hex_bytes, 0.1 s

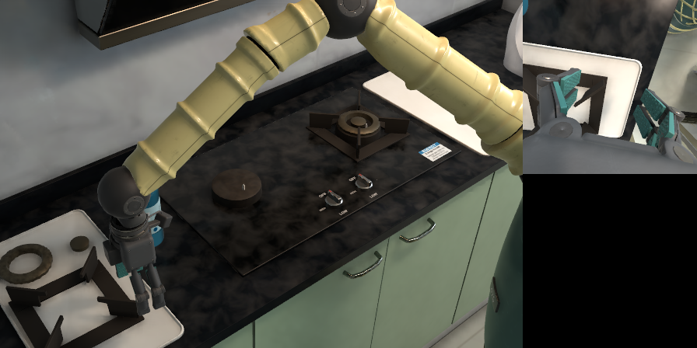R -224 946 846, 1 100 -2, 50 -2 -87, 96. Base. Camera 1040, 0 62 78, 100 0 0

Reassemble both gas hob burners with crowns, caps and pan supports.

7FA7FF80380080080024C902804876
